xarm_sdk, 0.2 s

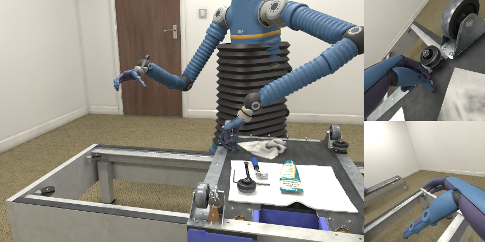R 841 -1 278, 25 85 -47, 97 -24 9, 116, tips 15 -27 139, 23 111 142, 6 111 142, -11 111 137. L 535 456 15, -5 5 -100, -71 70 7, 17, tips 15 -25 144, 23 -57 141, 7 -57 141, -9 -32 70. Camera 1417 1496 517, -49 -83 -27, -86 51 -2
right.set_servo_cartesian([841.0, -0.9, 278.0, 169.3, -61.3, 85.6])
right.set_gripper_position(850)
right.move_thumb(15.0, -27.0, 138.7)
right.move_index(23.0, 110.7, 142.2)
right.move_middle(6.1, 110.9, 142.1)
right.move_ring(-10.6, 111.5, 137.5)
left.set_servo_cartesian([534.9, 456.4, 14.7, 175.8, 0.0, -134.8])
left.set_gripper_position(125)
left.move_thumb(14.8, -24.8, 144.3)
left.move_index(23.4, -56.6, 141.4)
left.move_middle(6.6, -57.2, 141.3)
left.move_ring(-8.9, -31.8, 70.1)

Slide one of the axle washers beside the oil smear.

right.set_servo_cartesian([841.3, -0.9, 278.0, 169.2, -61.4, 85.7])
left.set_servo_cartesian([534.0, 457.1, 9.7, 175.4, 0.0, -134.9])
left.set_gripper_position(72)
left.move_thumb(14.8, -29.8, 144.3)
left.move_index(23.4, -53.6, 142.4)
left.move_middle(6.6, -53.6, 142.3)
left.move_ring(-8.9, -31.8, 69.8)
